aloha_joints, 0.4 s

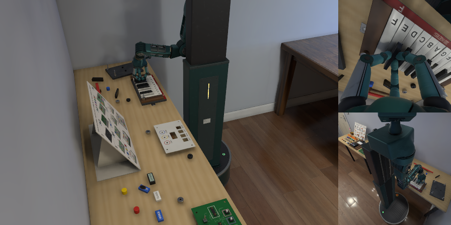R joints -87 3 101 -42 -97 -101, 176 319 52, 3 2 -100, -100 0 -3, 10, tips 0 -17 152, 10 6 151, -10 6 150. Torso joints 756. Base. Camera -1487 610 954, 79 -22 -58, -30 -95 -3
[-1.515, 0.055, 1.756, -0.736, -1.698, -1.762, 0.07, 0.000, -0.017, 0.152, 0.010, 0.006, 0.151, -0.010, 0.006, 0.150, 0.756, 0.000, 0.000, 0.000]

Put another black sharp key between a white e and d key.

[-1.516, 0.056, 1.741, -0.734, -1.687, -1.751, 0.00, 0.000, -0.007, 0.148, 0.003, 0.002, 0.147, -0.005, 0.002, 0.147, 0.756, 0.000, 0.000, 0.000]
